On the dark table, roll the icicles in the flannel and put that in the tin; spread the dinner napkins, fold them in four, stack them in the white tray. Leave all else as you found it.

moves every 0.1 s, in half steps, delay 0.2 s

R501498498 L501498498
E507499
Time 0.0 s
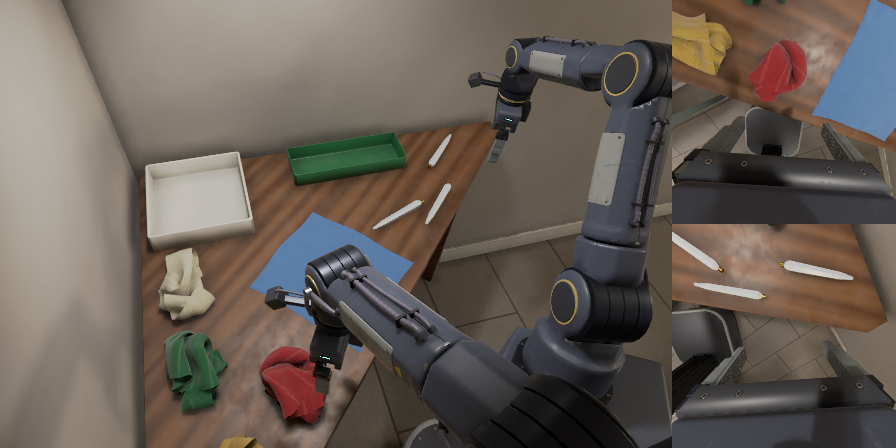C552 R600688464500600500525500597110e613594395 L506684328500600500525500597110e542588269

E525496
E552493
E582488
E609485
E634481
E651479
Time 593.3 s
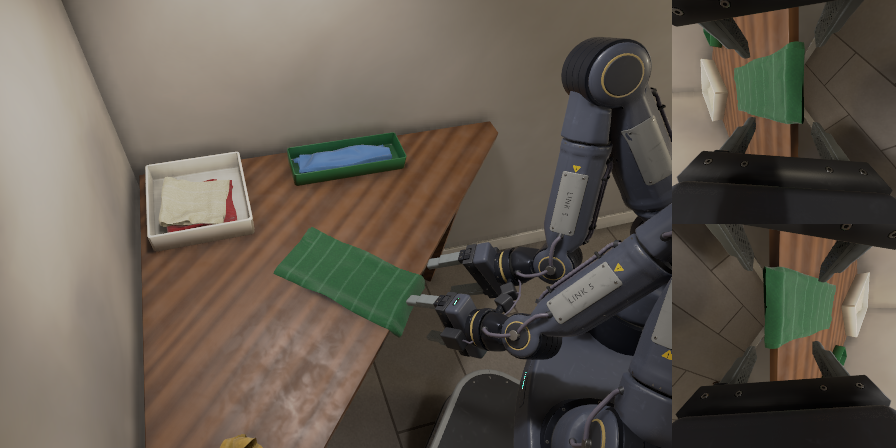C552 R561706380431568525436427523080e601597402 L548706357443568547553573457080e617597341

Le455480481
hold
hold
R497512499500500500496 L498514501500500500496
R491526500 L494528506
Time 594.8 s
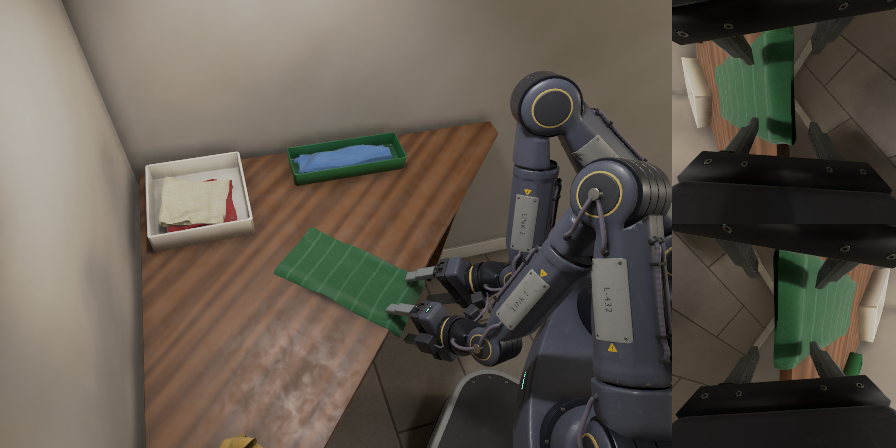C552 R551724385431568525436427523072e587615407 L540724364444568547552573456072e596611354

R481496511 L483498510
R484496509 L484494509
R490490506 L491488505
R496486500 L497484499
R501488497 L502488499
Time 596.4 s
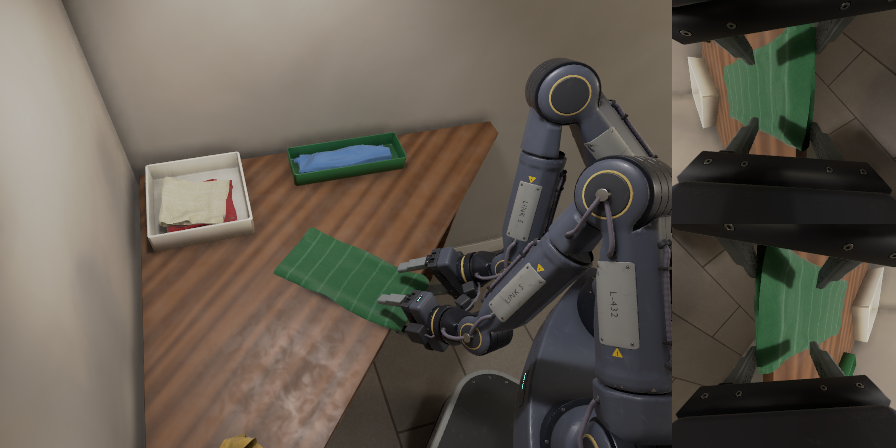C552 R548719387431568525436427523072e593609407 L536718366444568547552573456072e595605349

R501490497 L502492499
hold
hold
hold
R502498499500500500496 L502498499500500500496
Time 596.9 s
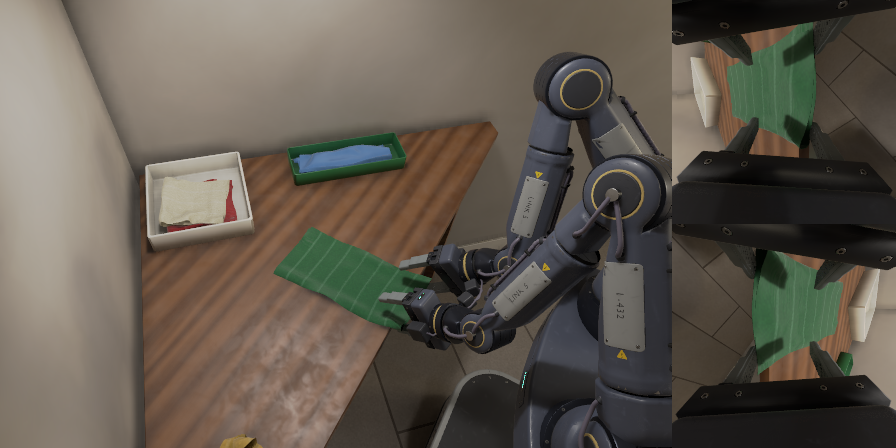C552 R548716386431568525436427523072e595606407 L536716365444568547552573456072e596603348

hold
R502500499 L501500497
hold
R502500499500500500496 L502500499500500500496
hold
R502498499500500500496 L500498500500500500496
hold
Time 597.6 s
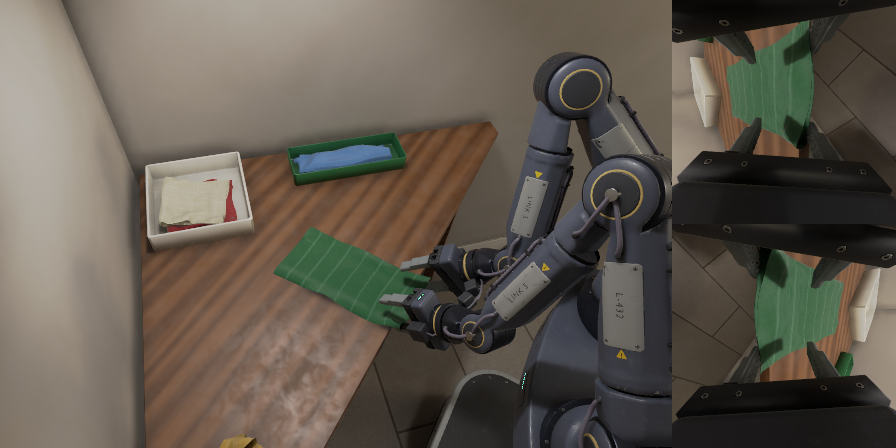C552 R548716386431568524436427523064e595606407 L536716365444568547552573456064e596603348

R500498500500500500496 L501498497500500500496
hold
R501498497501500502496 L502500499500500500496
hold
R501500497500500500496 L502498499500500500496
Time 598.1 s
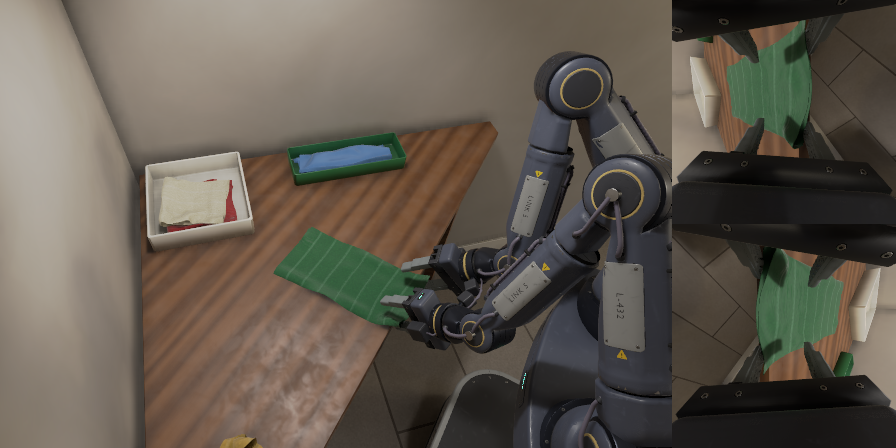C552 R548716387431568524436427523052e595606407 L536716365444568547552573456052e595603348

L501498497
R502498499500500500496 L501498497500500500496
hold
R502498499500500500496 L502498499500500500496
hold
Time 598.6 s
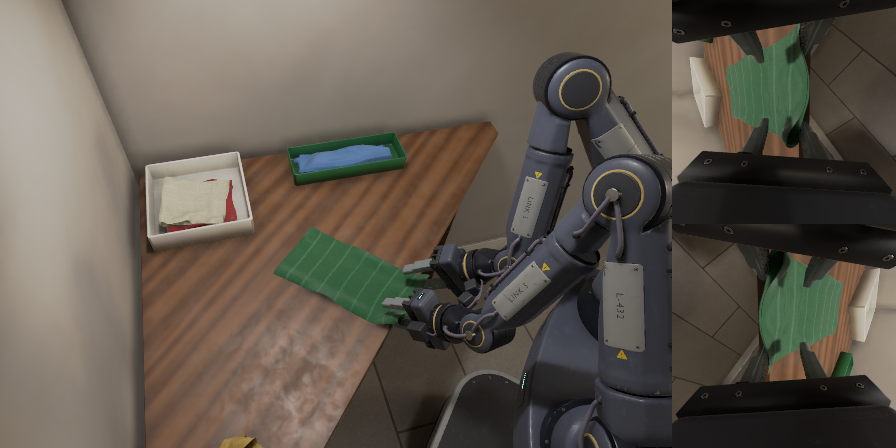C552 R548716386431568524436427523044e595606407 L536716365444568547553573456044e595603347

R500498500500500500496 L500500500501500502496
Re498498492
R502500499500500500496 L502498499500500500496
L501498497
R501500497500500500496 L501498497500500500496
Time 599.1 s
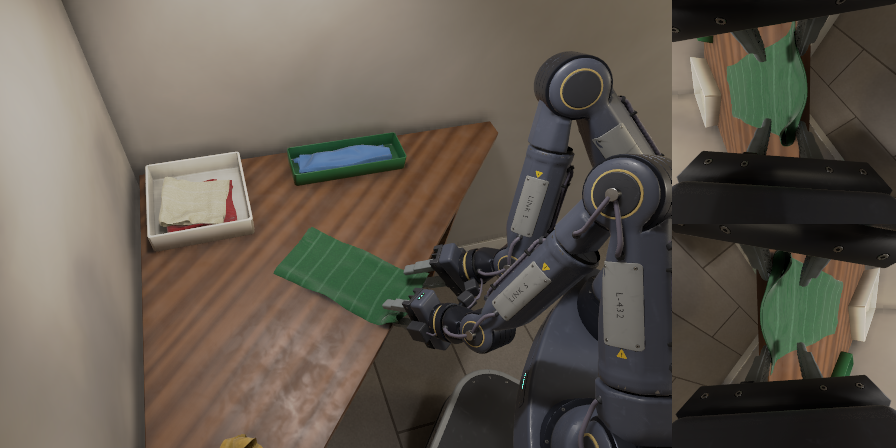C552 R548716387431568524436427523036e595606406 L536716366444568547552573456036e596603348

hold
R502498499500500500496 L502498499500500500496
R502498499
R502498499500500500496 L500500500500500500496
hold
